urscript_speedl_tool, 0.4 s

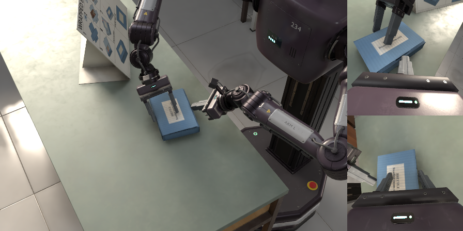R -52 1171 927, 35 77 -54, -93 22 -29, 70. L 53 1176 961, -71 61 34, 43 -1 90, 0. Base. Camera 1213, -2 79 62, 100 2 0

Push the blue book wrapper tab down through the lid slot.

speedl(in_tool([-0.004, 0.002, 0.006, 0.00, 0.00, 0.00]), a=5) # right
rq_move(93) # right
speedl(in_tool([0.000, 0.001, -0.001, 0.00, 0.00, 0.00]), a=5) # left
rq_move(254) # left
set_base([0.000, 0.000, 0.000])
